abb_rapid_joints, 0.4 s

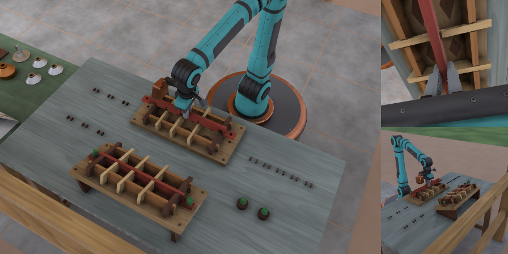R joints -4 -6 111 0 75 77, 584 34 91, 0 0 -100, 96 29 0, 11. Camera 1168 652 1175, -41 -42 -81, -71 70 0
MoveAbsJ [-3.6,-6.2,111.4,0.2,74.7,76.7], vmax, fine, tool0;
g_MoveTo 11.5;

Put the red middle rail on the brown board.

MoveAbsJ [-3.5,-6.0,112.4,0.2,73.3,76.6], vmax, fine, tool0;
g_MoveTo 0.0;
